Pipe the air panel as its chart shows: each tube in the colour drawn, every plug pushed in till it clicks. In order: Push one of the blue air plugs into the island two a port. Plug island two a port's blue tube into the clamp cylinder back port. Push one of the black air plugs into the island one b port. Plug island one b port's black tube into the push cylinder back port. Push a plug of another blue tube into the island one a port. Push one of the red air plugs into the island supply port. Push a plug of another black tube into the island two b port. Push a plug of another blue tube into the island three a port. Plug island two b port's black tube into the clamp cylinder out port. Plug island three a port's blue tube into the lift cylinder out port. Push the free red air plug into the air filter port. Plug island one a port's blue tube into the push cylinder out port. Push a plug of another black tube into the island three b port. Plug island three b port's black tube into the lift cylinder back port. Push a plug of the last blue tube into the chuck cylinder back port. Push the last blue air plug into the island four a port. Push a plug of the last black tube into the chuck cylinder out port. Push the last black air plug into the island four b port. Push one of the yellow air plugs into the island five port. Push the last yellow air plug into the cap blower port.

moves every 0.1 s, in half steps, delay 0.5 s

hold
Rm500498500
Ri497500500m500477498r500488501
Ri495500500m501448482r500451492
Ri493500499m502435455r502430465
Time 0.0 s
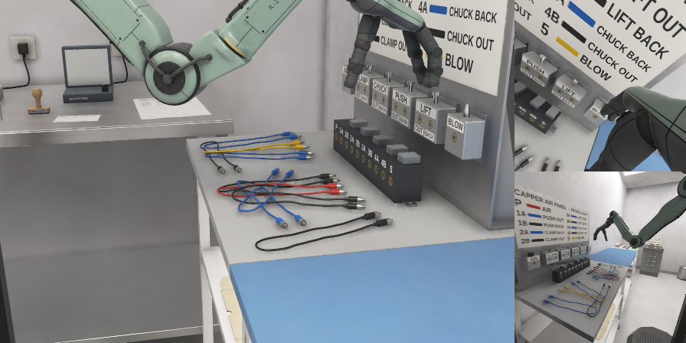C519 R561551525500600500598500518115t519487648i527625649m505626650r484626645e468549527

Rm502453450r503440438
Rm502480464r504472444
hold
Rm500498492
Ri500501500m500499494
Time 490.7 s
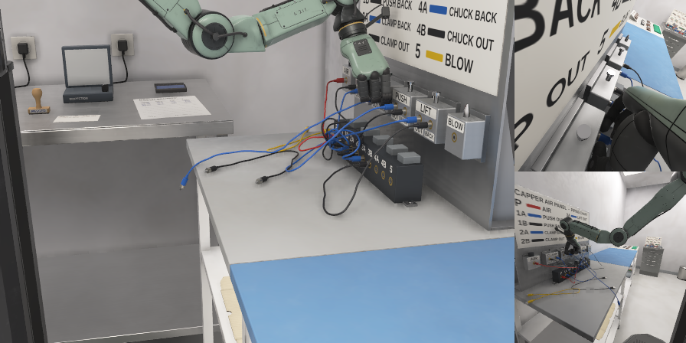C519 R575582612520596521517518403008t521537628i524576630m508552587r487548578e477539596

R460472491500492500500
R439478488500486500500t500500501i500501500
R423488487500480500500
R416496485500474500500
R415508487499460498500
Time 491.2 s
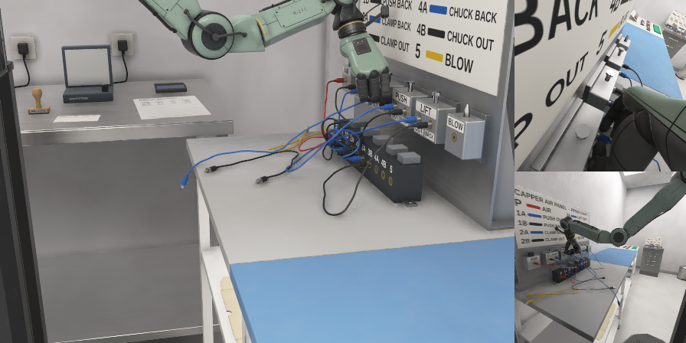C519 R574580612520596521517518403007t522537628i524575630m508552589r487548580e476539596

R417516490499444498500
R425524493499430498500
R431528497499420498500
R435530499500418497500
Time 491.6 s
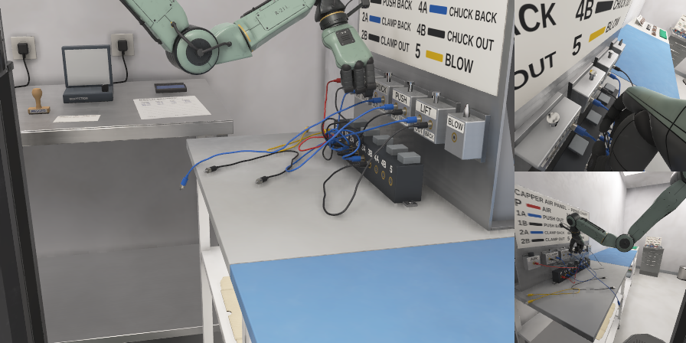C519 R562575609518596524527518405007t522538629i524575631m508552590r487548580e466548593

R439528501502420499500
R440528502502422499500
R444528504503422497500
R445526505503424497500
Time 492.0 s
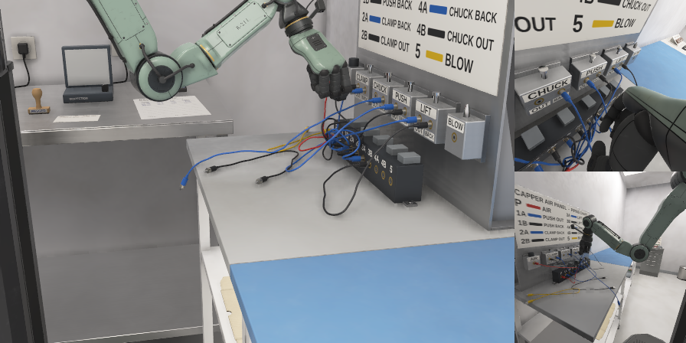C519 R544578607509596528563517424007t522537629i524575631m508552590r487548580e446561584

R444526507503424497500
R442526508503424500500
R441526509503422500500
R439528511504418502500
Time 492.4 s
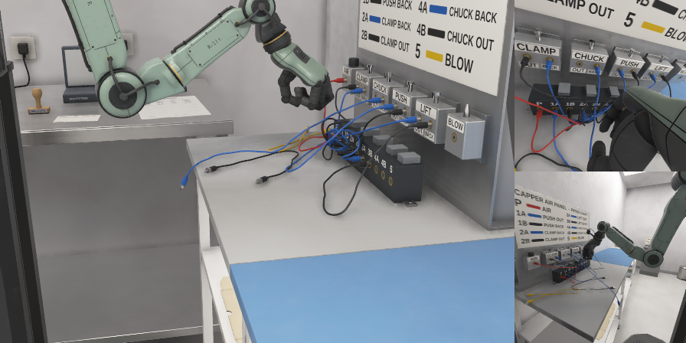C519 R529584607492596528595515474007t522537629i524575631m508552590r487548580e430566574

R438530512504416502500
R436530513504416502500
R434530514503424503500
R436530516503434503500
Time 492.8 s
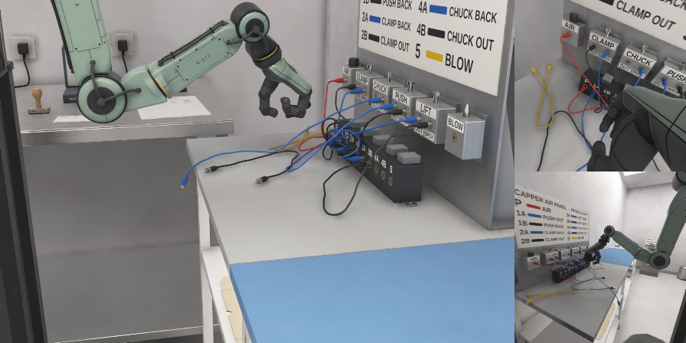C519 R516590609479596521594513532007t522537629i524575631m508552590r487548580e423568571

R440532518503446503500
R443532518501458504500
R445530518500464503500
R445530518500466503500
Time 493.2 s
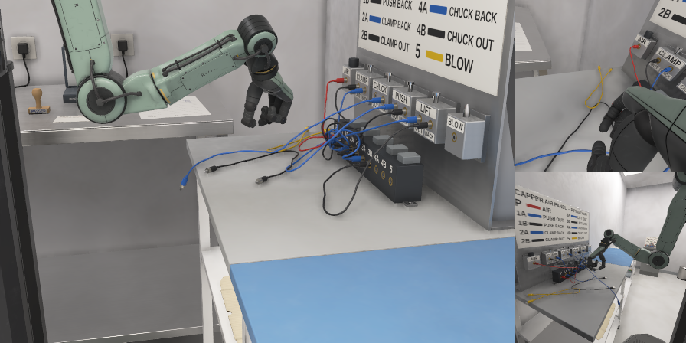C519 R501596610471595507557511582007t522537629i524575631m508552590r487548580e424567570

R449528516501470502500
R456524515501474502500
R469518509501480502500
R485508504
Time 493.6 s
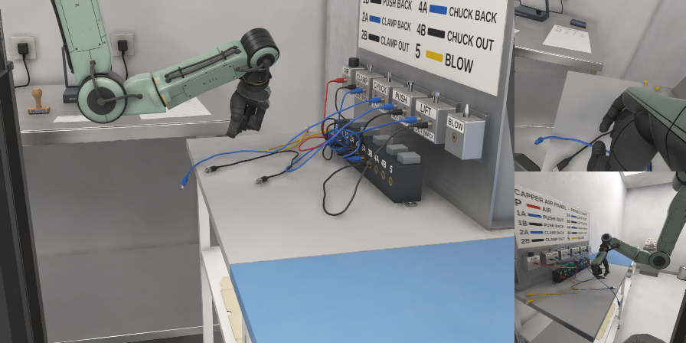C519 R488603614469595495518511598007t522537629i524575631m508552590r487548580e423568571

hold
hold
R492510496
R481520495500500503500
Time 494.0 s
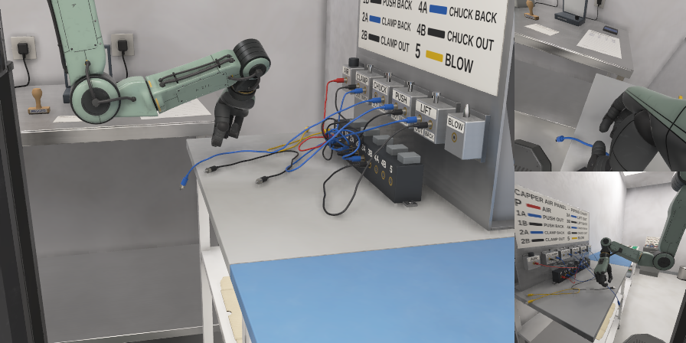C519 R477609617470595488494510599007t522537629i524575631m508552590r487548580e419568571

R474526493
R474528493
R482528494
R492526496
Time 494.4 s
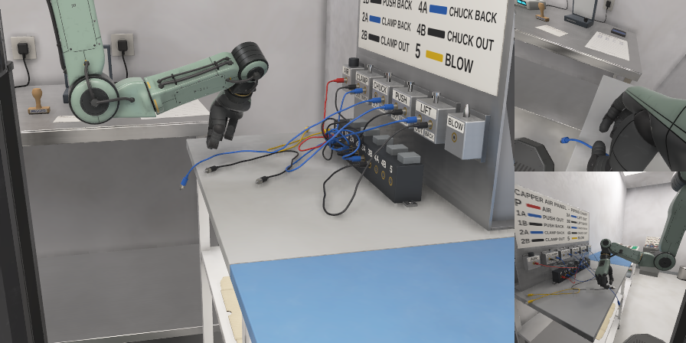C519 R475610617471595488490510599007t522537629i524575631m508552590r487548580e418568571

R497522500
R500518500
R501510502
hold
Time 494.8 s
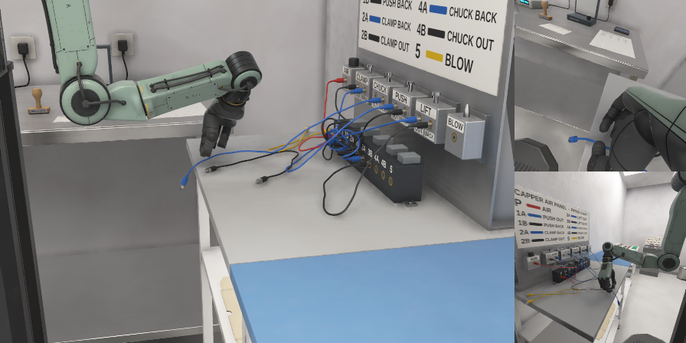C519 R470615616469594487490510599007t522537629i524575631m508552590r487548580e413568570

R500500500
hold
hold
Rt500503500i500497500
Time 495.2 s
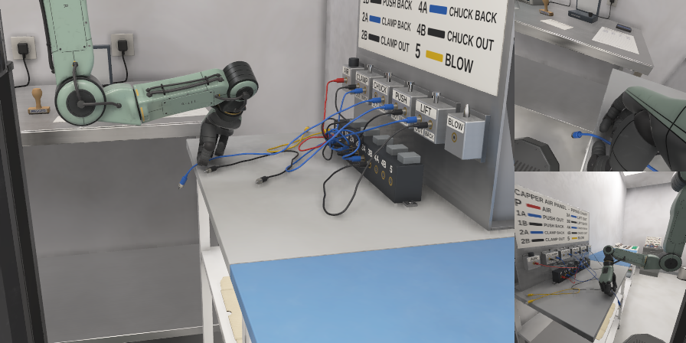C519 R469621616469594487490510599007t522537629i524575631m508552590r487548580e412568569

Rt500505500i500495500
hold
Rt500503500i501495500
Rt500502500i501495500
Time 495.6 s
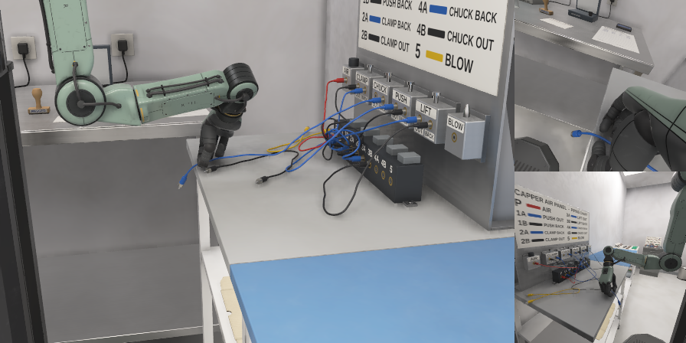C519 R469621616469594487490510599007t522537629i524575631m508552590r487548580e412568569

Rt500503500i501495500
Rt500504500i500495500
Rt500504500i500495500
Rt500504499i500495499
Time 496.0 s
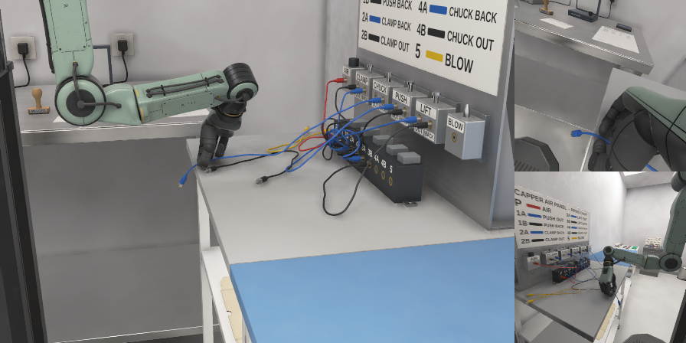C519 R469621616469594487490510599001t522542629i524571631m508552590r487548580e412568569

Rt500505499i501494498
Rt500506499
Rt501504498i501496498m500500499r500500499
Rt501507496i501493496m500500496r500500497
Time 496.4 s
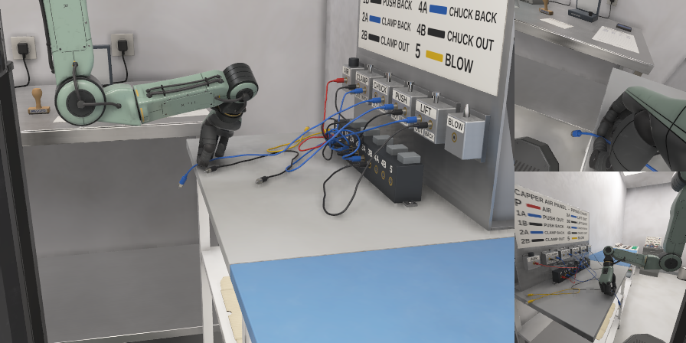C519 R469621616469594487490510599000t522544629i525566631m508552590r487548580e412568569

Rt502510494i502489494r500500496
Ri502490494m500500496
Rm500500496r500500497
Rm500500496r500500497
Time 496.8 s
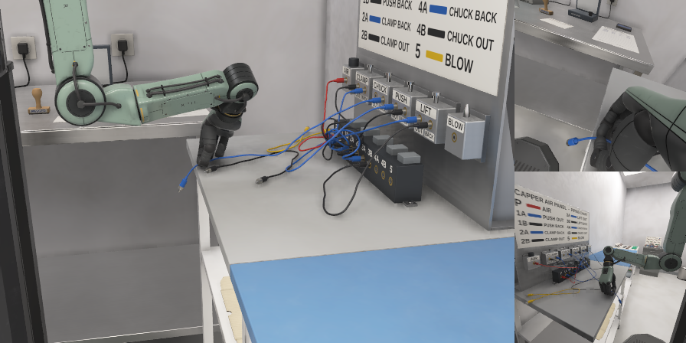C519 R469621616469594487490510599000t522546630i525564632m508552590r487548580e412568569

Rm500500496r500500497
Rm500500496r500501497
Rm500500496r500501497
Rm500500496r500501497
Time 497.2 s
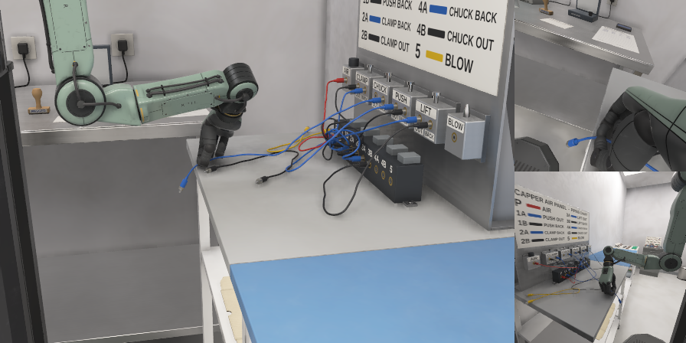C519 R469621616469594487490510599000t522547630i525563631m508552586r487548576e412568569

Rm500501497r500501497
hold
Rm500501499r500501498
Rr500502499
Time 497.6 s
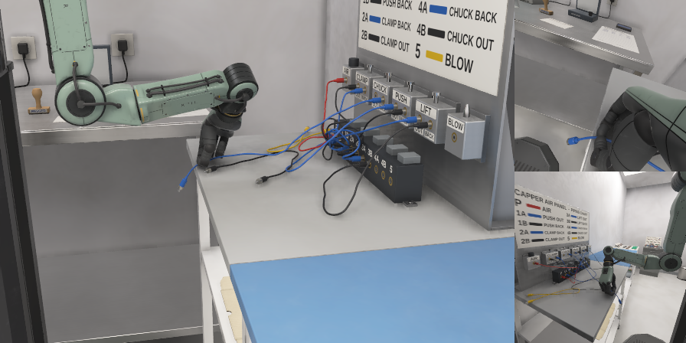C519 R469621616469594487490510599000t522547629i525563631m508553581r487549572e412568569

hold
hold
hold
hold
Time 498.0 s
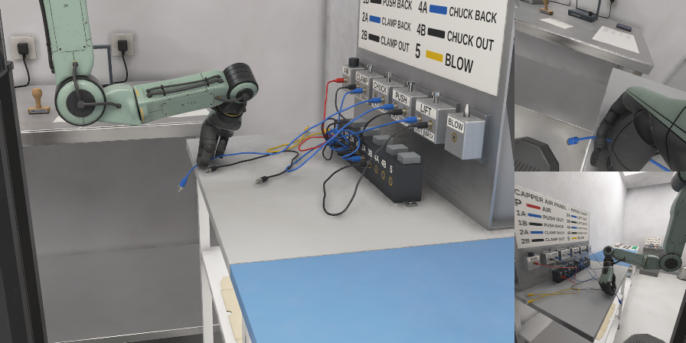C519 R469621616469594487490510599000t522547629i525563631m508553576r487550569e412568569

hold
Rt501505496i501496496m500499503r500498503
Rt501498498i500505498m500498509r500499506
Rt500493499i499510499m500499508r500496509
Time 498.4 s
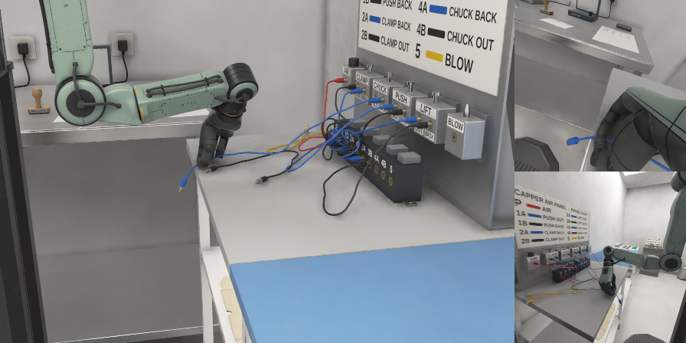C519 R469621616469594487490510599000t522547629i525563631m508554576r487552568e412568569

Rt500492500i498510500r500497508
Ri499507501m500500503r500499506
Ri500502501
Rm499500505
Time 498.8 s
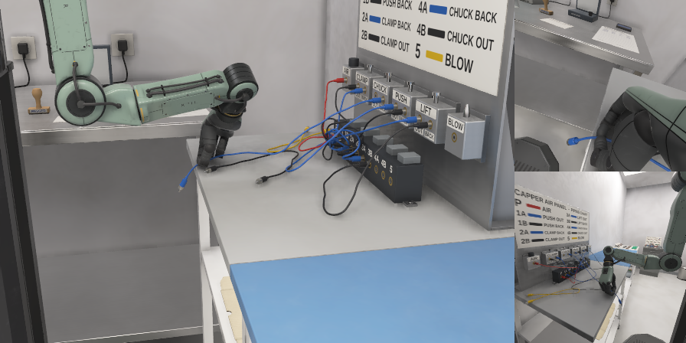C519 R469621616469594487490510599000t522546629i525564631m508553578r487551569e412568569

Rt500500501
hold
Rt500501500
hold
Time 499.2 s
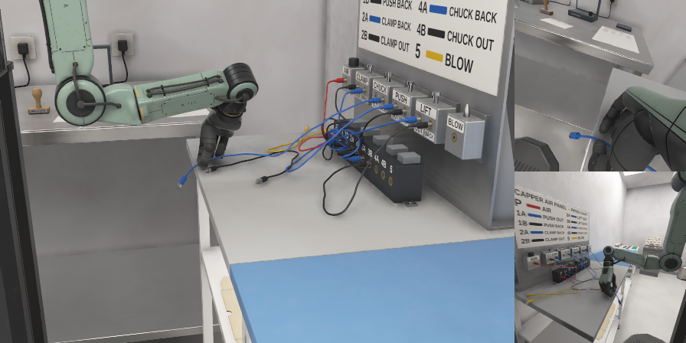C519 R469621616469594487490510599005t522539628i524574630m508552585r487548579e412568569

hold
hold
hold
hold
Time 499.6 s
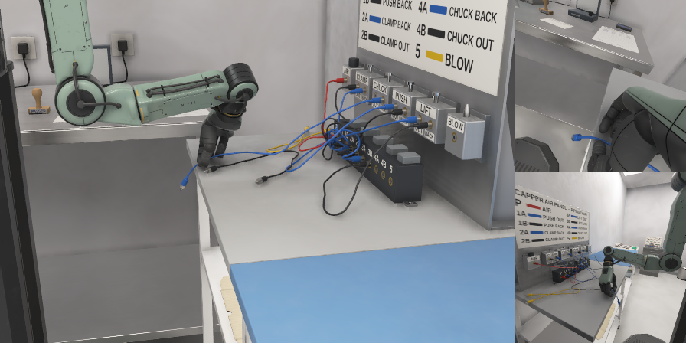C519 R469621616469594487490510599005t522539629i524574631m508552590r487549580e412568569

R500502500t500502500i500496500
Rt500504500i500494500
Rt500504500
Rt500504500i500494500
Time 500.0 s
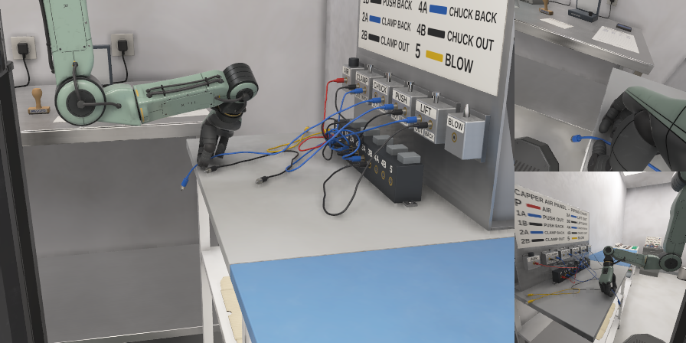C519 R469621616469594487490510599005t522539629i524574631m508552590r487549580e412568569

Rt500503500i501494500
Rt500503500i501494499
Rt500504500i501494499
R500502500t500504500i501494498
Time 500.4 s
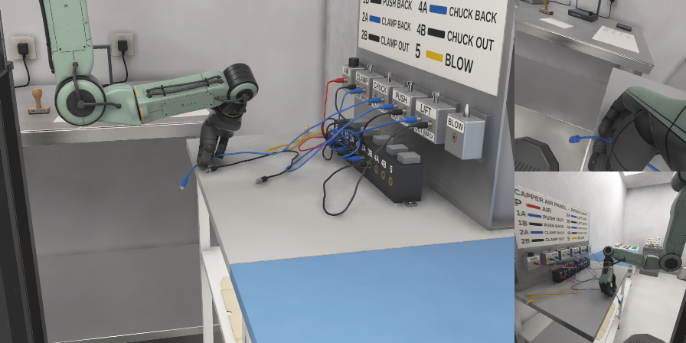C519 R469621616469594487490510599001t522541629i524570631m508552590r487549580e412568569

Rt500501500
R500504500t501503498i501495497m500500499r500500499
Rt501507496i501493495m500500496r500500496
Rt501510495i502490494
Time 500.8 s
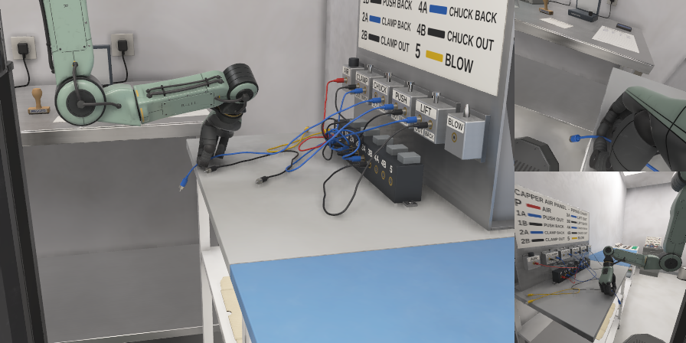C519 R469621616469594487490510599000t522544629i525565632m508552590r487549580e412568569

Rm500500496r500500496
Rm500500496r500500497
Rt500507497i499493496r500500497
Rm501500496r500500497
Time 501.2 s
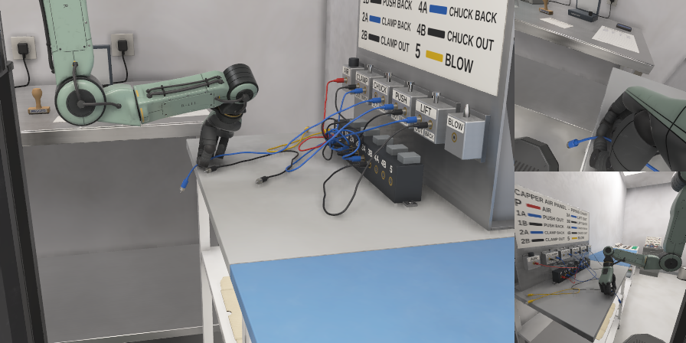C519 R469621616469594487490510599000t522545629i525563631m508552589r487549579e412568569

Rt501508496m501500496r500501497
Rt501508496i502492495r500501497
Rm500500496r500501497
Rr500501497
